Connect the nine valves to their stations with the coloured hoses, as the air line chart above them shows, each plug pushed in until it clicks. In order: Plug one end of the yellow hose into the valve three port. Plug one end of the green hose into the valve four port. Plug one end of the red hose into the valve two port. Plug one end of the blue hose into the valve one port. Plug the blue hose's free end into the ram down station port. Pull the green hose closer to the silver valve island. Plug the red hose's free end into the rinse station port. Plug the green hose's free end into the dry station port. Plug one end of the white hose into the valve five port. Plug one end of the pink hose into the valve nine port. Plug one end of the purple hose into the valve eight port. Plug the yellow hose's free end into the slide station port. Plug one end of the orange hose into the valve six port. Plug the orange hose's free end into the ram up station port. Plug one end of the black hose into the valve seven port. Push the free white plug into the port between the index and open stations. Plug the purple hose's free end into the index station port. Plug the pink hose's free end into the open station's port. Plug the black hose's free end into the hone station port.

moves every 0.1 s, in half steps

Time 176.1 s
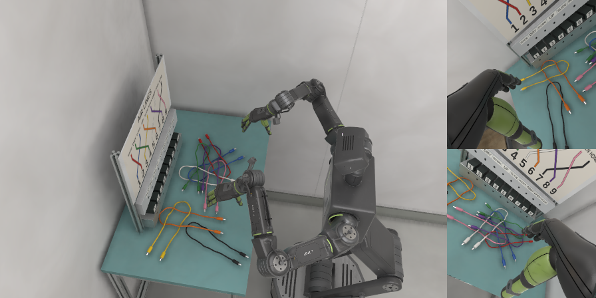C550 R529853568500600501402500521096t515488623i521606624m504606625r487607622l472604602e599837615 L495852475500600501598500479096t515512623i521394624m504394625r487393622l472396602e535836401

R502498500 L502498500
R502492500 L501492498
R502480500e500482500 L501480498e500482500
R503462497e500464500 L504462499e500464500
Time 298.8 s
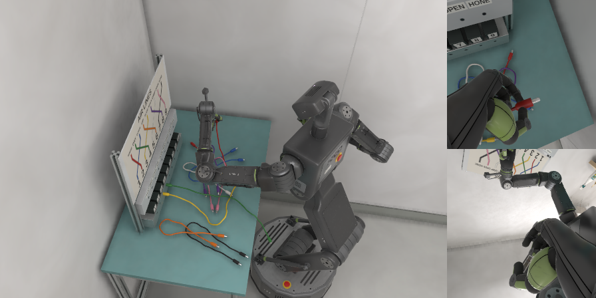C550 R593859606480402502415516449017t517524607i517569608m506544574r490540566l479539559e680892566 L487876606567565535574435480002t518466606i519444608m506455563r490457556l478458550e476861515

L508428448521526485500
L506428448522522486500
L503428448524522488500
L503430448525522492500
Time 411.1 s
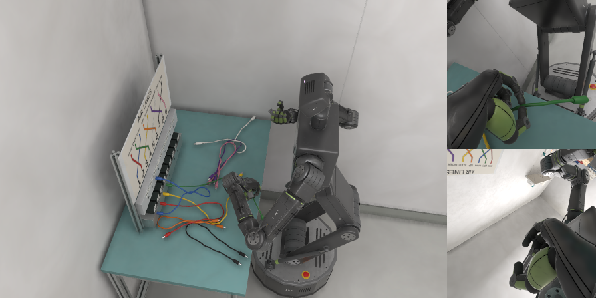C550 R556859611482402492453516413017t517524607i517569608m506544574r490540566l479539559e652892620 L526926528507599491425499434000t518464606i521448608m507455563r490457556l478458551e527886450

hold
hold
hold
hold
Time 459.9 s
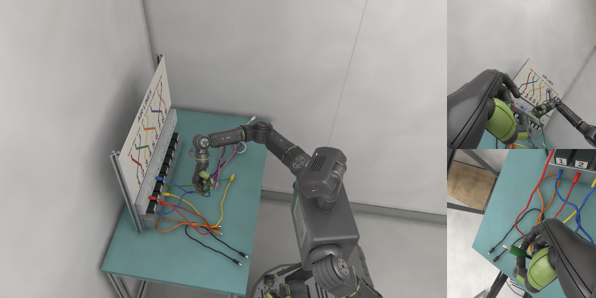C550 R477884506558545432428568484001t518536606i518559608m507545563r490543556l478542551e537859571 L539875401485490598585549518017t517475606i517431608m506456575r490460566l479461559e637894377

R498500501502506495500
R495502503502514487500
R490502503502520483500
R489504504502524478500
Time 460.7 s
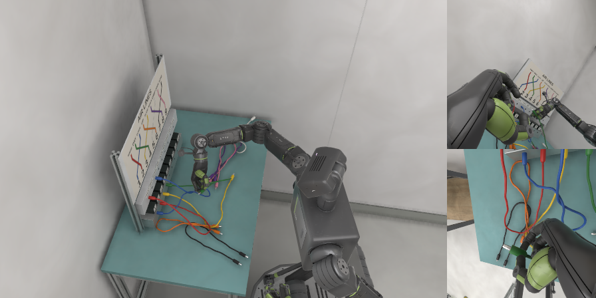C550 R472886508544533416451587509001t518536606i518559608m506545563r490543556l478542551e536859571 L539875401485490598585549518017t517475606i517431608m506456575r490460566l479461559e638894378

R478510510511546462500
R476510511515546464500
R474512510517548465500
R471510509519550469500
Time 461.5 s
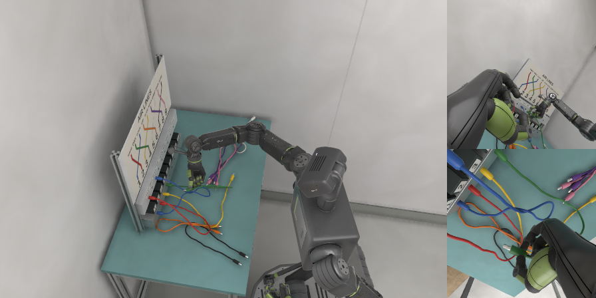C550 R455893514491556418513583555001t518536606i519559608m506545563r490543556l478542551e528856567 L539875401485490598585549518017t517475606i517431608m506456575r490460566l479461559e638894378

R455510502549538505500
R454510503554532511500
R454508503557522516500
R453506501557516521500
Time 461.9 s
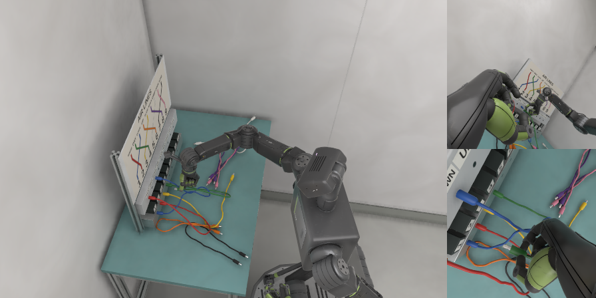C550 R444896516469581450520557580001t518536606i519559608m506545563r490543556l478542551e519854560 L539875401485490598585549518017t517475606i517431608m506456575r490460566l479461559e638894378

R457504501557508521500
R462504501556504519500
R464504502553502517500
R467504502545500511500
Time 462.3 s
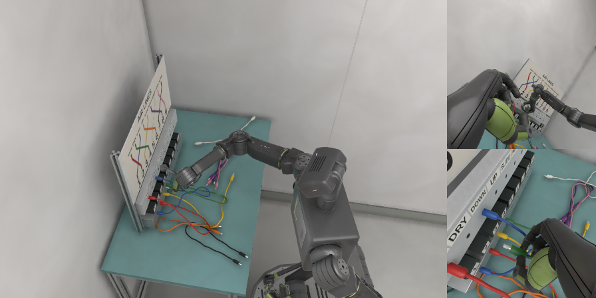C550 R435897518457589485517524596001t518536606i519559608m506545563r490543556l478542551e511852550 L539875401485490598585549518017t517475606i517431608m506456575r490460566l479461559e638894378

R464502502537500509500
R463502500526502506500
R468502500513504502500
R475500500
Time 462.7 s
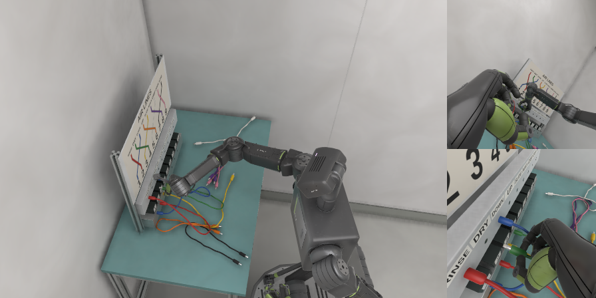C550 R428898519454589500517509598001t518536606i519559608m507545563r490543556l478542551e505852540 L539875401485490598586549518017t517475606i517431608m506456575r490460566l479461559e638894378

R487500501500502500500
hold
hold
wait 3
R501496502
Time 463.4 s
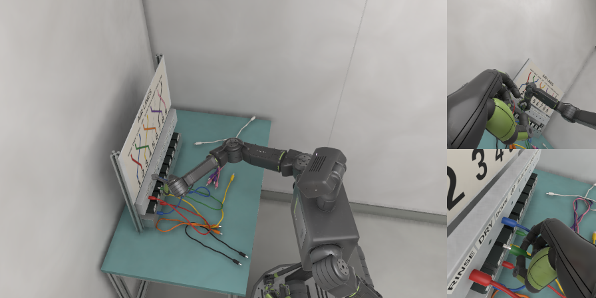C550 R426898519454589500518509598001t518536606i519559608m506545563r490543556l478542551e504852539 L539875401485490598586549518017t517475606i517431608m506456575r490460566l479461559e638894378

R502496503
hold
hold
hold
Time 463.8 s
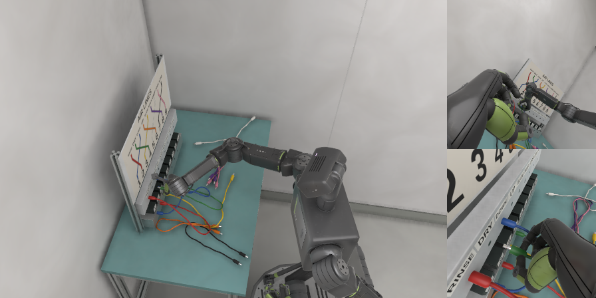C550 R426898519454589500518509598001t518536606i519559608m507545563r490543556l478542551e504852539 L539875401485490598586549518017t517475606i517431608m506456575r490460566l479461559e637894377

R496498497500500496500
R490496499498502492500
R486494499499502489500
R485494497499500489500
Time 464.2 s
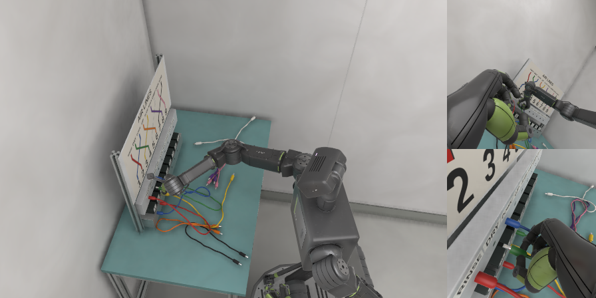C550 R424897519460592500520509598001t518536606i519559608m506545563r490543556l478542551e502851536 L539875401485490598586549518017t517475606i517431608m506456575r490460566l479461559e638894377

R486494499499500489500
R490494499498500492500
hold
R500496500
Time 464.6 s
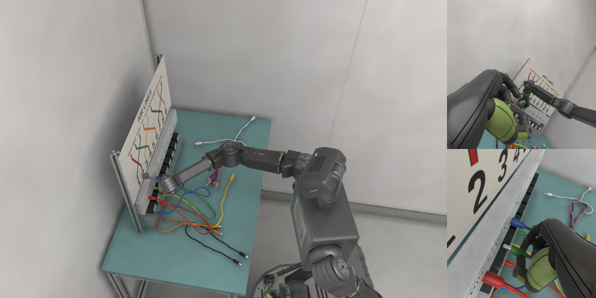C550 R422897519464593499520509598001t518536606i519559608m507545563r490543556l478542551e500849531 L539875401485490598586549518017t517475606i517431608m506456575r490460566l479461559e638894378

R501496502500500500500
hold
hold
R500498500
R498500501
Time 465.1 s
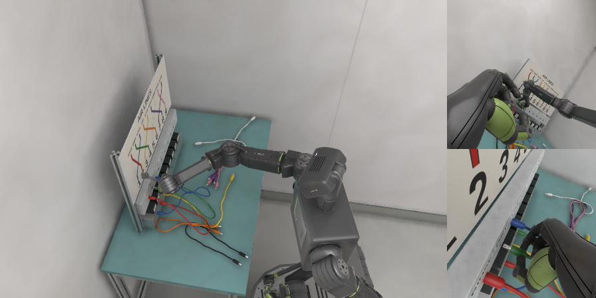C550 R421897519465593499520509598001t518536606i519559608m506545563r490543556l478542551e500849531 L539875401485490598586549518017t517475606i517431608m506456575r490460566l479461559e638894378

R497500502
R494498501
R494496501
R494496501
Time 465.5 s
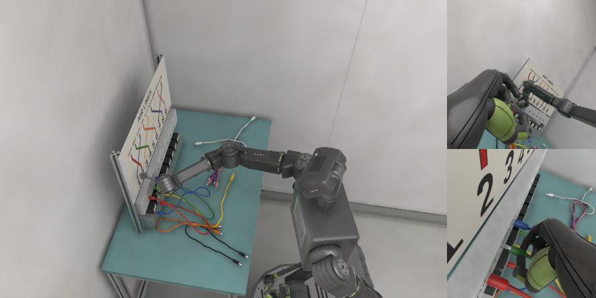C550 R420897519465594499520509598001t518536606i518559608m506545563r490543556l478542551e500849529 L539875401485490598586549518017t517475606i517431608m506456575r490460566l479461559e638894378

hold
hold
R500496500
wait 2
R497496502501500502500t504524483i506475480
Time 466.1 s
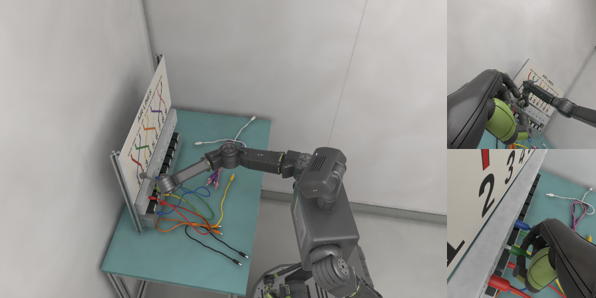C550 R419897520465594499520509598001t518536606i518559608m507545563r490543556l478542551e499849529 L539875401485490598586549518017t517475606i517431608m506456575r490460566l479461559e638894377

R492496502500500504500
R489494501493498508500
R488494502486498508500
R487494501481500506500
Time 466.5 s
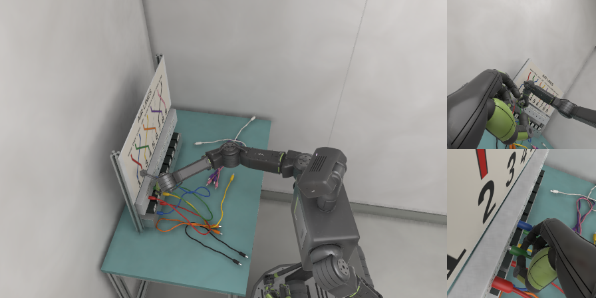C550 R418897520461592493520516597001t517536606i518559608m506545563r490543556l478542551e500849530 L539875401485490598585549518017t517475606i517431608m506456575r490460566l479461559e638894377

R486492496481500506500
R484490495493498504500
R483490494509498500500
R483494494525498495500
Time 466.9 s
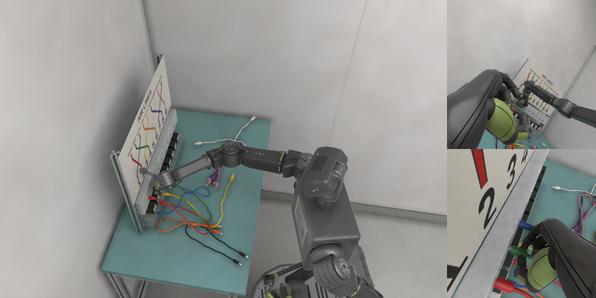C550 R417897520461591491520519596000t516537606i518559608m507545563r490543556l478542551e500849530 L539875401485490598585549518017t517475606i517431608m506456575r490460566l479461559e638894377

R483496494534498495500t505524483i506475481
R482500496537498496500
R485502497536498494500
R485498494529498495500
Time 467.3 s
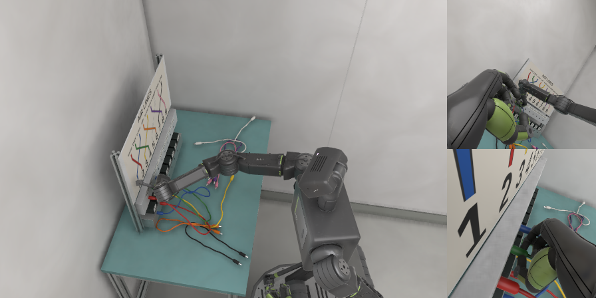C550 R416897520466592516520490597000t517537605i518560608m506545563r490543556l478542551e497849519 L539875401485490598585549518017t517475606i517431608m506456575r490460566l479461559e638894377

R483496491520498498500
R483492489501498502500e492486477
R482490487484498504500
R481492490472496507500
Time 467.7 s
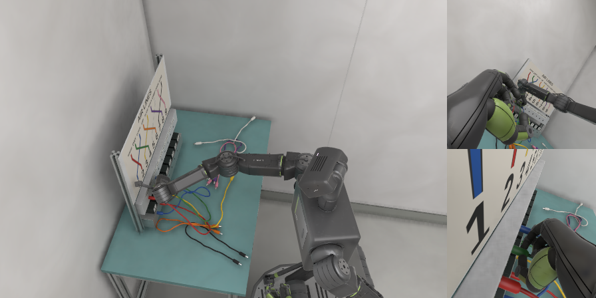C550 R416896520466592516521491597000t515538605i518561608m507545563r490543556l478542551e496847517 L539875401485490598585549518017t517475606i517431608m506456575r490460566l479461559e637894377

R480496493464496509500
R481498495464496509500
R481498495465496508500
R479496491475496505500
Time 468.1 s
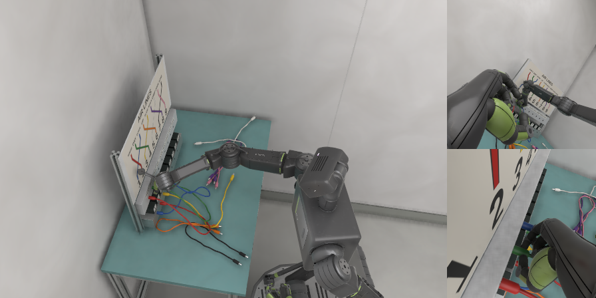C550 R415897520460591491520519596000t514538605i518561608m507545563r490543556l478542551e499847527 L540875401485490598585549518017t517475606i517431608m506456575r490460566l479461559e637894377

R477494488
R476492486503496501500
R478492485514496501500
R487494489519498501500
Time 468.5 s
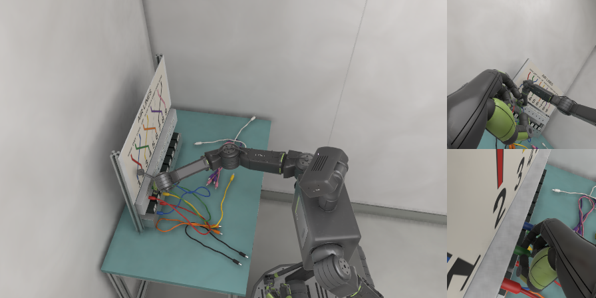C550 R415897520461592495521514597000t514539604i518562608m506545563r490543556l478542551e498847526 L539875401485490598585549518017t517475606i517431608m506456575r490460566l479461559e637894377

R496496493515498503500
R502498499509496504500
R508500502504498507500
R508500502
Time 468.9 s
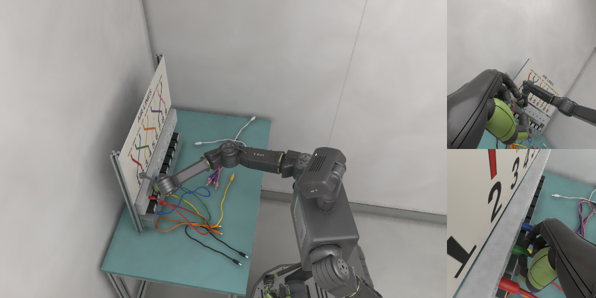C550 R416897520457590500519509598000t516538605i518561608m506545563r490543556l478542551e499847529 L539875401485490598585549518017t517475606i517431608m506456575r490460566l479461559e638894378

R507498501502500503500
hold
hold
Rt503518488i504479487
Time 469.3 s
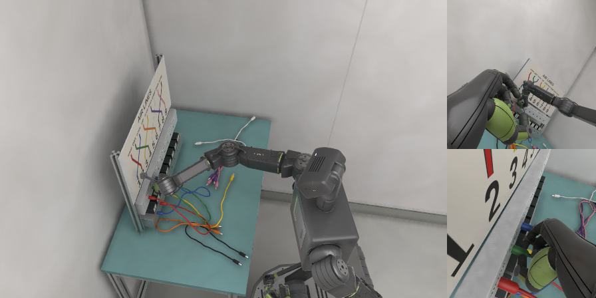C550 R416897520456590501519509598000t516538605i518561608m507545563r490543556l478542551e499847530 L538875401485490598586549518017t517475606i517431608m506456575r490460566l479461559e638894378

Rt501507497i501492497
Rt500499500i500501500
Rt500497500i499503500
Rt500495501i499505499
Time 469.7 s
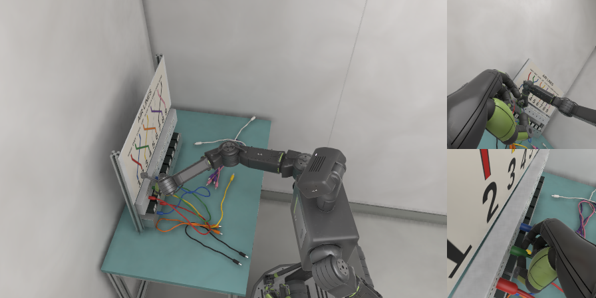C550 R416897520456590501519509598004t516535606i518563609m506545563r490543556l478542551e500847530 L539875401485490598585549518017t517475606i517431608m506456575r490460566l479461559e638894378

Rt500489501i499510499m500499505r500500503l500499503
Rt500488501i499507499m500498507r500499504
Rt501493501i500503499m500498508r500498507l501498506
Rt501498500m500500506r500499504l500499503
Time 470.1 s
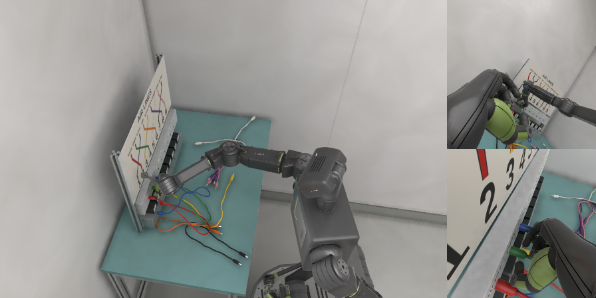C550 R417897520456590501519509598016t516526607i517569607m507543571r490541561l478540555e500847530 L539875401485490598586549518017t517475606i517431608m506456575r490460566l479461559e638894377

Rt501499500m500501504r500500504
Rr500500502l500500502
Rt501498499r500500502
Rm500500501r500500502
Rr500500502l500500502
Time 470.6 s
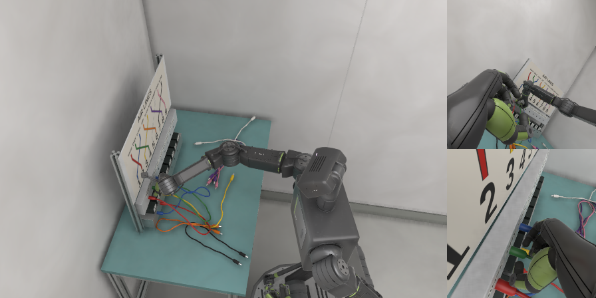C550 R417897520456590501519509598016t517525605i517569607m506544574r490541565l478540558e500847530 L539875401485490598585549518017t517475606i517431608m506456575r490460566l479461559e638894377

R502498499499498498500t500498501r500499501
R503490498495494496500l501500501
R509478500493488492500
R517470502490482490500t499500501
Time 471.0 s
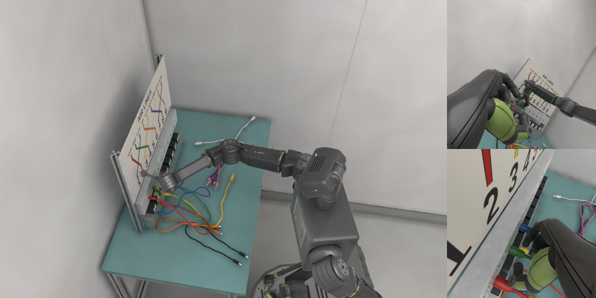C550 R417895520459591496515511598018t518524606i517569607m506544574r490540566l479540559e500846532 L539875401485490598586549518017t517475606i517431608m506456575r490460566l479461559e638894377

R526466502487476489500
R538470499485468485500t500501500
R551474497484462484500
R560478497482456480500
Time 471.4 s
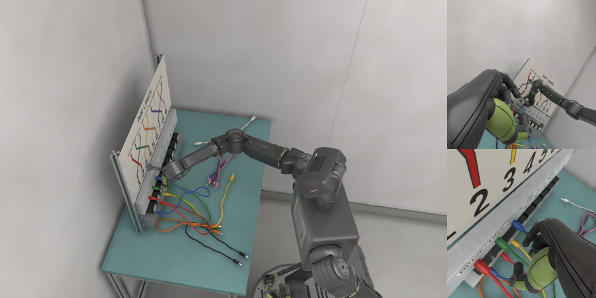C550 R427889519475594475491523597017t517524607i517569607m506544574r490540566l479540559e506843544 L539875401485490598586549518017t517475606i517431608m506456575r490460566l479461559e638894377

R566480495482450480500
R571480492482446480500
R576480492484444479500
R578482493485444481500
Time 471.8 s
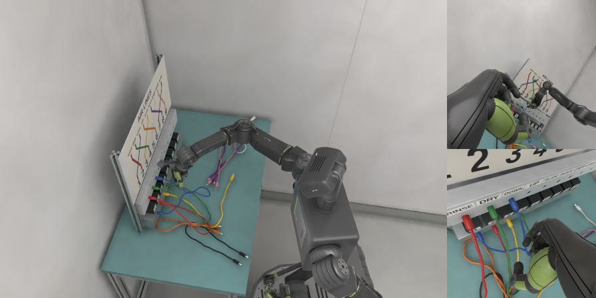C550 R444885517503591459459538582017t517524607i517569607m506544574r490540566l479540559e515842557 L539875401485490598585549518017t517475606i517431608m506456575r490460566l479461559e637894377

R578484493483444482500
R579488497483444482500
R580492504484444484500
R581500514486448483500
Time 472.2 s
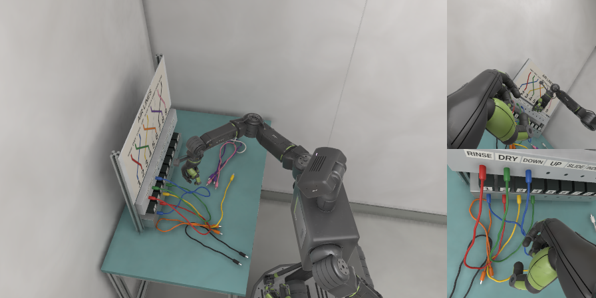C550 R460883516529585455437552558017t517524607i517569607m506544574r490540566l479540559e525842566 L539875401485490598585549518017t517475606i517431608m506456575r490460566l479461559e638894377

R577506528486454483500
R562514541488464482500
R548520549491472484500
R536522549492478486500
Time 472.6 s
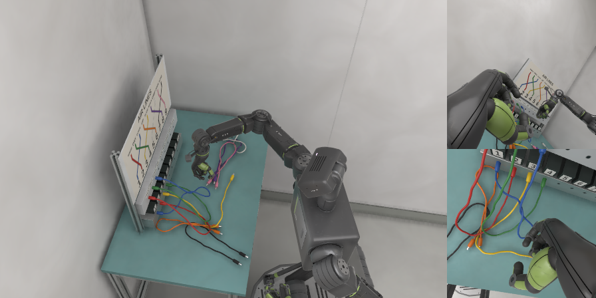C550 R476886526553575460432565532017t517524607i517569607m506544574r490540566l479540559e534843572 L539875401485490598585549518017t517475606i517431608m506456575r490460566l479461559e638894377

R529520544494484490500
R521516534497490490500
R516510525498492492500
R508504514
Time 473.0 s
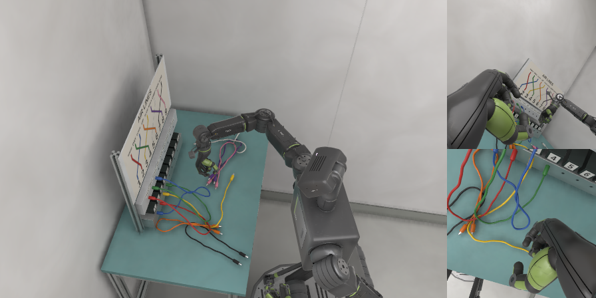C550 R481889534561570462434571525017t517524607i517569607m506544574r490540566l479540559e538844575 L539875401485490598585549518017t517475606i517431608m506456575r490460566l479461559e638894377

hold
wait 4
R500498496
hold
hold
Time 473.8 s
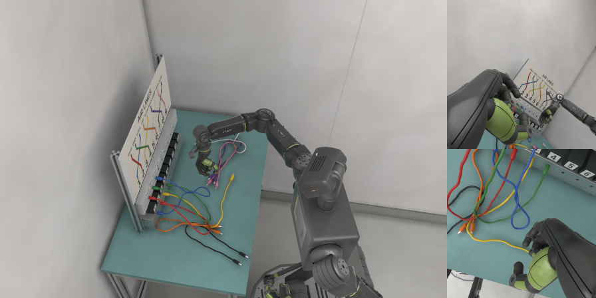C550 R480889534561570462434571525017t517524607i517569607m506544574r490540566l479540559e538844575 L539875401485490598585549518017t517475606i517431608m506456575r490460566l479461559e638894377

hold
B498496496
B493486484
R501498502 B487473468
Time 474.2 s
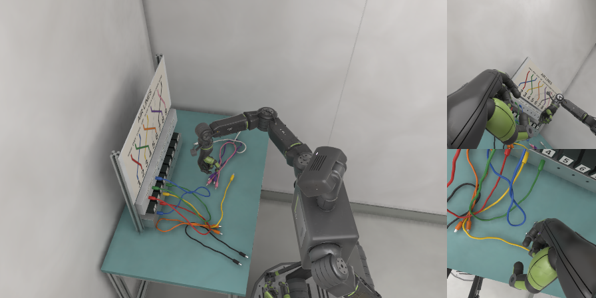C550 R484889539560570461435571528017t517524607i517569607m506544574r490540566l479540559e542844578 L538875405488490599586548516017t517475606i517431608m506456575r490460566l479461559e637894379

B481462455
B477455446
B476454445
B478457448
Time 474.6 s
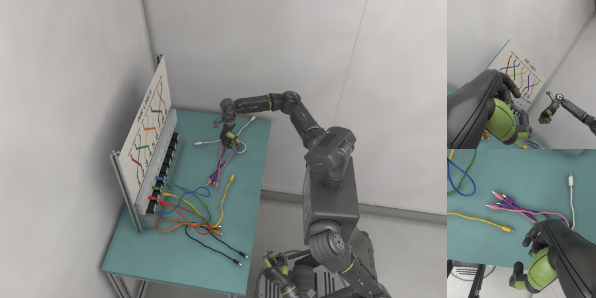C550 R510890577552570451440571537017t517524607i517569607m506544574r490540566l479540559e570844602 L542875436504491599587549501017t517475606i517431608m506456575r490460566l479461559e635894391

B483466459
B489478473
hold
hold
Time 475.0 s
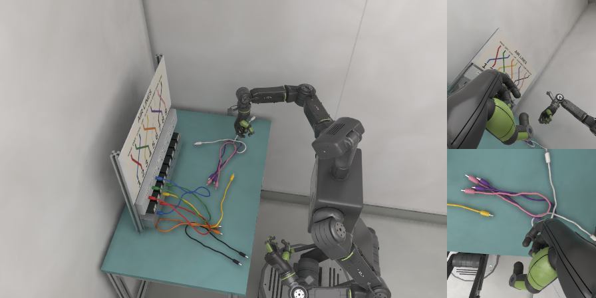C550 R522889589549570448442571541017t517524607i517569607m506544574r490540566l479540559e588844614 L545875446510490599587549496017t517475606i517431608m506456575r490460566l479461559e633894398

hold
hold
hold
hold
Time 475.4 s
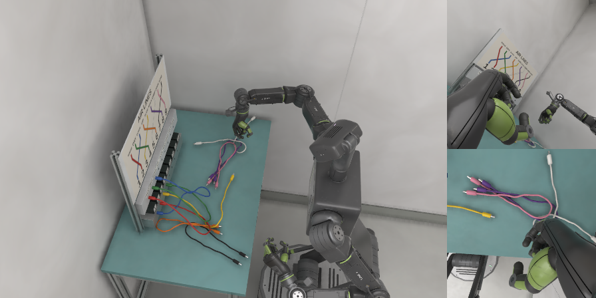C550 R521889588549570448442571541017t517524607i517569607m506544574r490540566l479540559e587844613 L544875446510490599587549496017t517475606i517431608m506456575r490460566l479461559e633894398

hold
hold
hold
E504500
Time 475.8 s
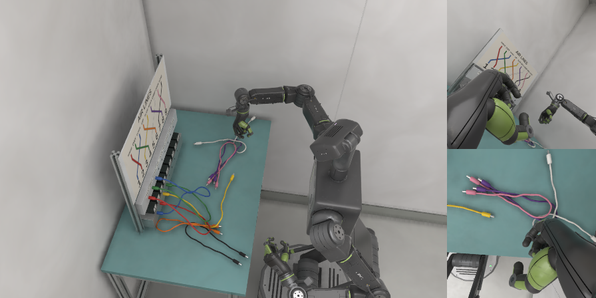C550 R521889588549570448442571541017t517524607i517569607m506544574r490540566l479540559e587844614 L544875446510490599587549496017t517475606i517431608m506456575r490460566l479461559e634894398

E522500
E552500
E583500
E603500
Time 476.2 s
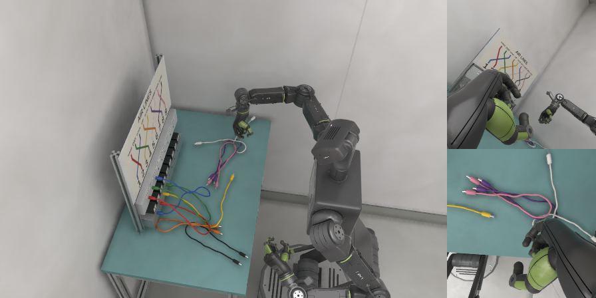C550 R521889589549570448442571541017t517524607i517569607m506544574r490540566l479540559e587844614 L544875446510490599587549496017t517475606i517431608m506456575r490460566l479461559e634894398

E602500
E580500
hold
hold
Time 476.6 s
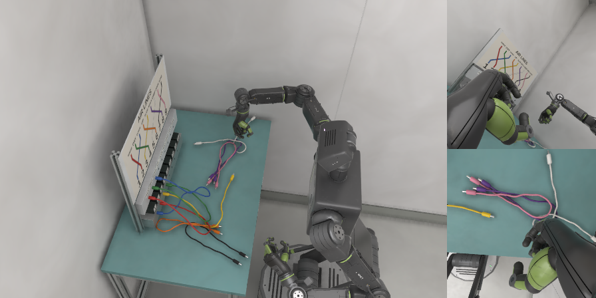C550 R521889588549570448442571541017t517524607i517569607m506544574r490540566l479540559e587844613 L544875446510490599587549496017t517475606i517431608m506456575r490460566l479461559e634894398

hold
hold
hold
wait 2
R489504506500508502500
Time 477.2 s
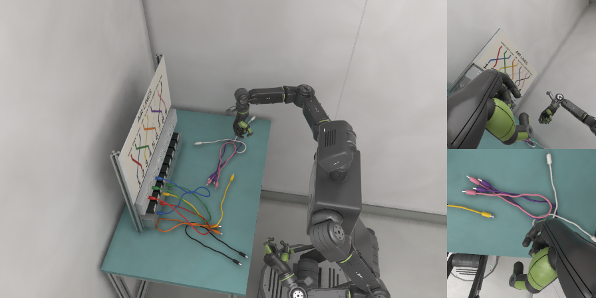C550 R521889589549570448443571541017t517524607i517569607m506544574r490540566l479540559e587844613 L544875446510490599587549496017t517475606i517431608m506456575r490460566l479461559e633894398

R476510515503516504500
R463514521503524504500
R454518527505530505500
R443524533505534507500
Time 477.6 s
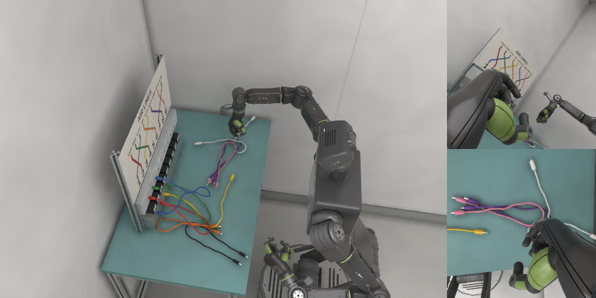C550 R512893594535573442449567554017t517524607i517569607m506544574r490540566l479540559e585845613 L544875446510490599587549496017t517475606i517431608m506456575r490460566l479461559e634894398

R434528539506540509500
R425532547507546513500
R420536550509548517500
R414540553510550519500
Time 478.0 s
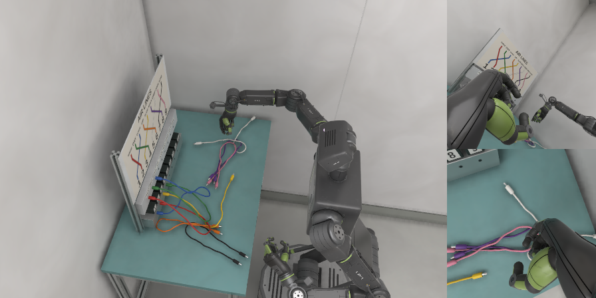C550 R497900603512578438462561570017t517524607i517569607m506544574r490540566l479540559e578848610 L544875446510490599587549496017t517475606i517431608m506456575r490460566l479461559e634894398

R412542553510550520500
R412544553512546522500
R418546550512542522500
R427550544514538522500
